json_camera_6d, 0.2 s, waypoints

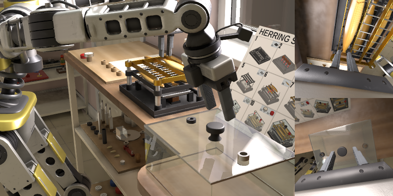R 145 20 850, 30 83 47, 44 32 -84, 55. L 63 -159 1488, -1 89 45, -90 19 -40, 20. Base. Camera 539, -3 -93 -37
{"right": {"position": [0.145, 0.020, 0.850], "rotation": [0.847, -0.463, 0.263, 0.437, 0.320, -0.841], "gripper": 0.055}, "left": {"position": [0.063, -0.159, 1.488], "rotation": [0.439, 0.409, -0.800, -0.899, 0.187, -0.397], "gripper": 0.020}, "base": [0.000, 0.000, 0.000]}

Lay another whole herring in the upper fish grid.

{"right": {"position": [0.144, 0.020, 0.850], "rotation": [0.847, -0.462, 0.264, 0.437, 0.320, -0.841], "gripper": 0.055}, "left": {"position": [0.062, -0.185, 1.520], "rotation": [0.440, 0.389, -0.810, -0.898, 0.187, -0.398], "gripper": 0.027}, "base": [0.000, 0.000, 0.000]}
